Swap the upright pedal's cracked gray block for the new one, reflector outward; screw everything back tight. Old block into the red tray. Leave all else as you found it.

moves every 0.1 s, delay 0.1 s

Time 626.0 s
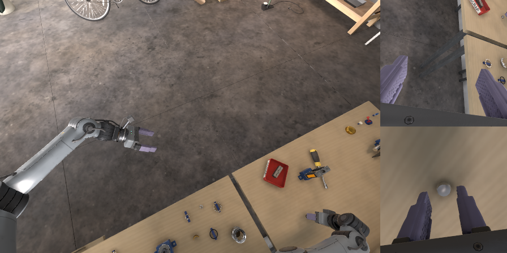C566 R661733222500600500405500530036e581649198 L457679308580559500528462412094e379608242

R500509500
R499518500
R499518500
R500515500
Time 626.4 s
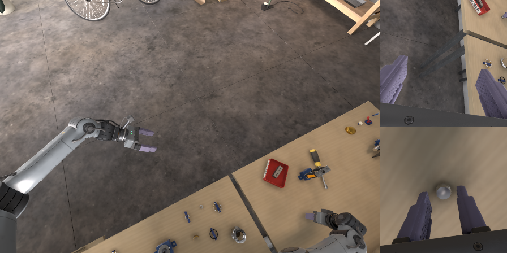C566 R661737222500600500405500531036e582648198 L457679308580559500528462412094e379608242

R501508500
hold
hold
R499500500500500500464
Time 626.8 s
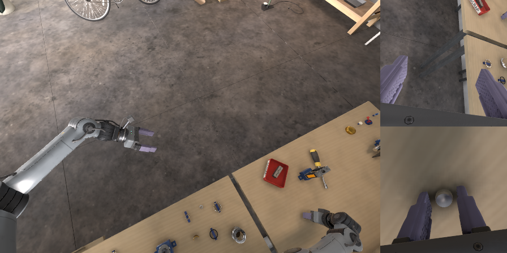C566 R661741222500600500405500531036e584648198 L457679308580559500528462412094e379608242

hold
hold
hold
hold
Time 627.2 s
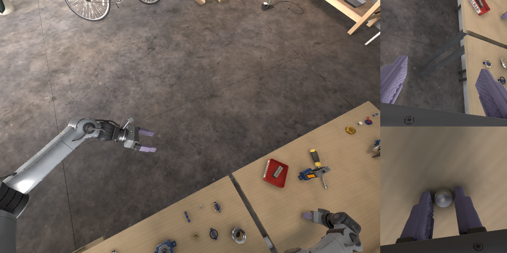C566 R661741222500600500405500531024e584648198 L457679308580559500528462412094e379608242

hold
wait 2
R500483501500491500500
R501465503500480500500
R503454508500467500500
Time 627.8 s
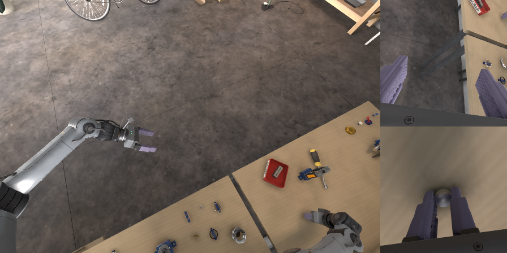C566 R661738222500600500403500526022e583648197 L457679308580559500528462412094e379608242

R504450517500457501500
R507452527500452501500
R510457536500451501500
R512463543500451500500
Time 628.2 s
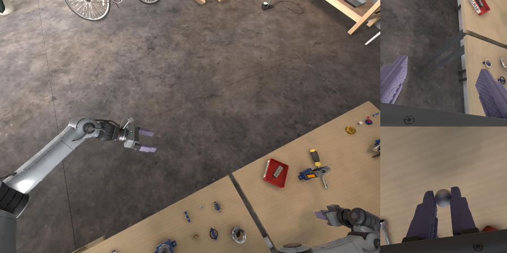C566 R662717230500600500406500466022e585648203 L457679308580559500528462412094e379608242

R513470548500451500500e520492539
R513477552500452500500e519490533
R512483554500452500500e525487524
R514488552500452500500e531483516
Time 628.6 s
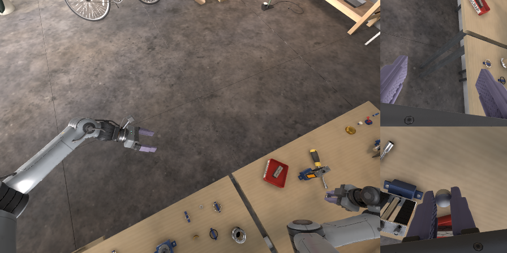C566 R668704250500600500454500411022e594645219 L457679308580559500528462412094e379608242

R513493550501452500500e536479511
R511497543501452500500e538476506
R508501532501454500500e535476503
R505508520501464500500e525483499
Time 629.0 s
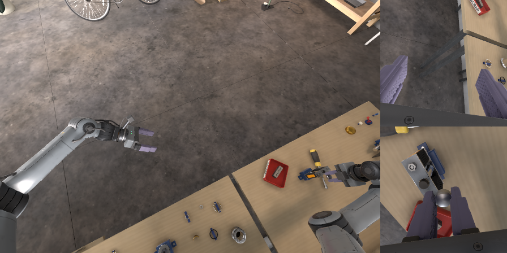C566 R673700272500600499527499404022e610635224 L457679308580559500528462412094e379608242

R502512509501477500500
R500509503501489500500
hold
hold
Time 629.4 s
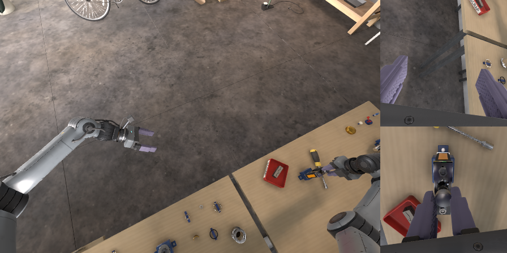C566 R674703277500600500561500421022e617630224 L457678308580559500528462412094e379608242

R500500500500500500500
hold
R500502500
R499505501
R499506500
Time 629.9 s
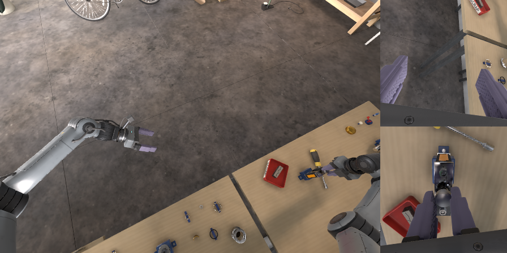C566 R675704277500600500562500421022e617630224 L457678308580559500528462412094e379608242

R500505500
R500504500
R500503500
hold
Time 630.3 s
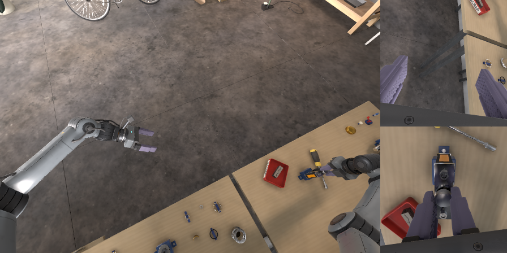C566 R674706277500600500562500421022e617630223 L457678308580559500528462412094e379608242

hold
R500502500500523500500
R500502501500546500500
R500502501500554500500e479514505
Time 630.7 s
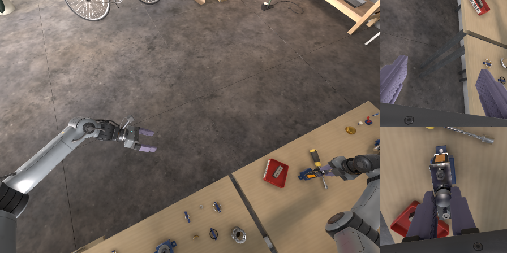C566 R674706277500600500541500409022e616631224 L457678308580559500528462412094e379608242

R500502501500555500500
R500502500500556500500
R500502500501556500500
R501502500500556500500
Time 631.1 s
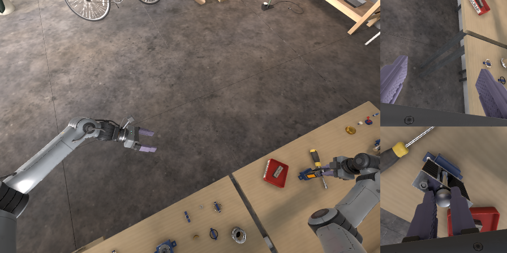C566 R674706277500600500460500408022e608636226 L457679308580559500528462412094e379608242

R501502500500555500500
R500502500500555500500
R501502500500555500500
R501502500500555500500
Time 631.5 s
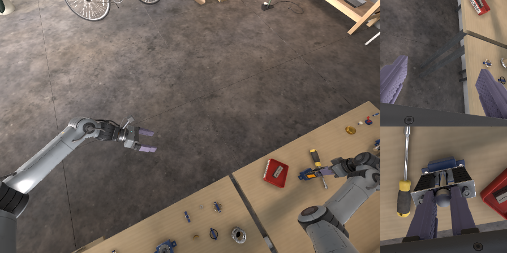C566 R674706277500600499405499468022e602639227 L457679308580559500528462412094e379608242

R501502500501556499500
R501502500500556499500
R501502500500555500500
R501502500500555500500
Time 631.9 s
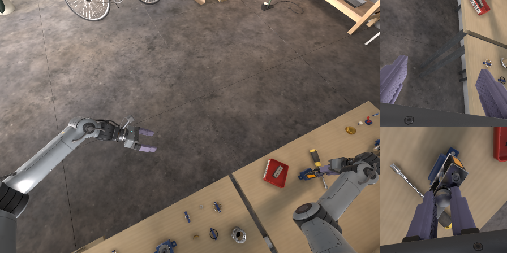C566 R674706277500600499413500549022e599640229 L457679308580559500528462412094e379608242

R501502500500555499500
R501502500500555499500
R501502500500555500500
R501501500500555500500
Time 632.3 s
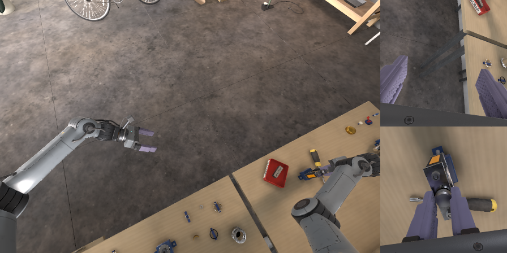C566 R674706277500600500478500598022e598639233 L457679308580559500528462412094e379608242

R501501500500556499500e502492518
R501501500500556499500
R501501500500555500500
R501501500500555500500
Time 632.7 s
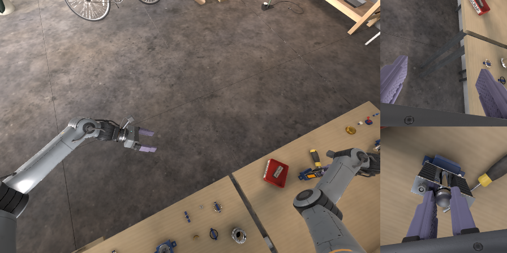C566 R674706277500600500558500581022e599636239 L457678308580559500528462412094e379608242

R501501500500556499500
R500501500500555499500
R500501500500555500500
R500501500501555500500
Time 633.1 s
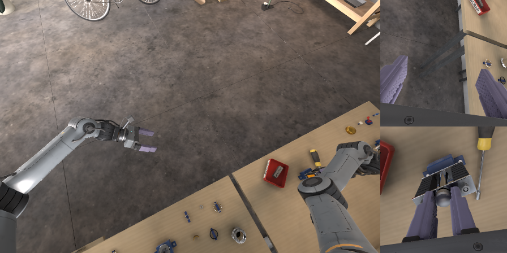C566 R674706277500600500599500511022e601630249 L457678308580559500528462412094e379608242

R500501500500555499500
R500501500500555500500
R500501500500555500500
R500501500500555499500
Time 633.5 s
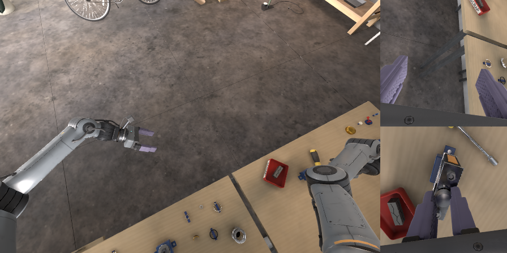C566 R674706277500600500575500433022e603623256 L457679308580559500528462412094e379608242

R500501500500551500510e502491507
R500501500500531500505
R500501500500510500500
hold
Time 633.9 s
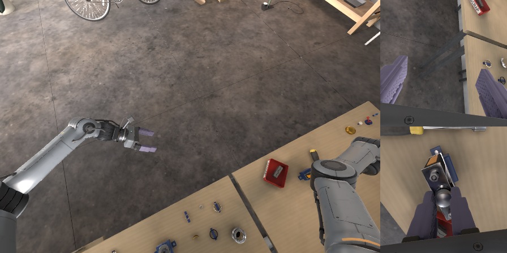C566 R674707277500600500524500403022e604619260 L457679308580559500528462412094e379608242

R500501500500500500500
hold
hold
hold
R500499500500476500500
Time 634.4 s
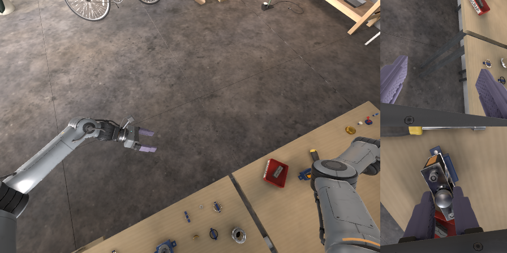C566 R674707277500600500524500403027e605619260 L457679308580559500528462412094e379608242

R500498500500453500500
R500499500500446500500
R500499500500446500500
R500499500500446500500
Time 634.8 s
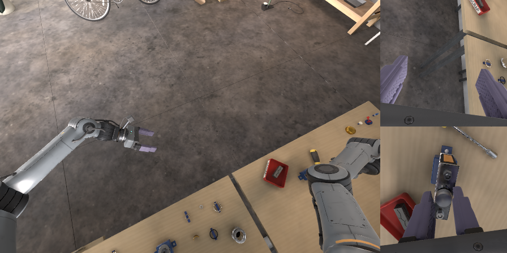C566 R674706278500600500579500439027e604622257 L457679308580559500528462412094e379608242

R500500500501446500500e495516483
R501501499501446500500
R500501499500446500500
R500500501500446500500
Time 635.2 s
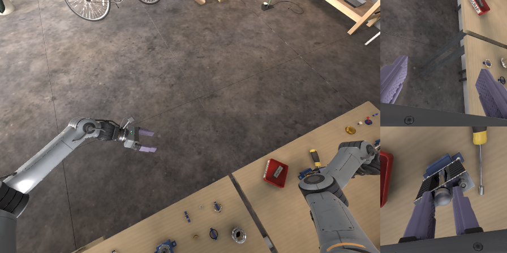C566 R675706277500600500598500518027e602629250 L457679308580559500528462412094e379608242

R500500500500446500500
R500500499500446500500
R500500500501446500500
R500500501501446501500
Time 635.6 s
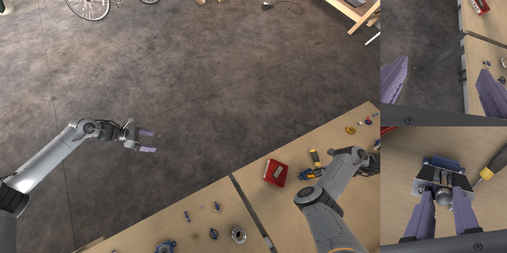C566 R674706277500600500552500585027e600635242 L457679308580559500528462412094e379608242

R500500500500447500500
R501500500500447500500
R500501500500446500500
R501500500501446500500
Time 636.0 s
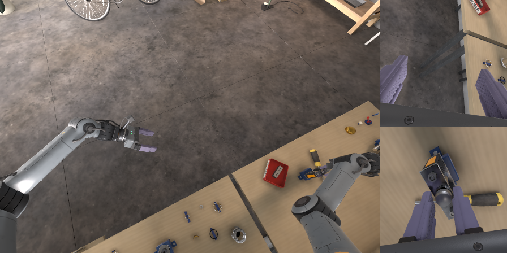C566 R674706277500600499472501596027e598639235 L457679308580559500528462412094e379608242

R500500500501447500500
R500500500500446500500
R500500500500446500500
R500500500500446500500
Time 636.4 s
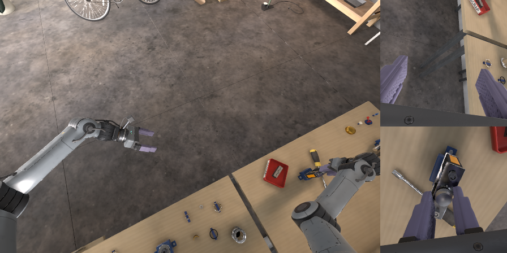C566 R674706277500600499410501543027e598640230 L457679308580559500528462412094e379608242

R500500500501446501500
R500499501501446501500
R501499501500446500500
R500500500500446500500
